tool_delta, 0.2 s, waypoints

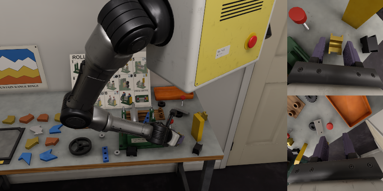R 198 642 1122, 0 100 0, 43 0 90, 35. L 142 787 802, 55 63 55, 71 0 -71, 44. Base. Camera 830, 0 57 82, 100 1 0

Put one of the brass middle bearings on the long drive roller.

R500500500 L500500500500500499460 B500501500
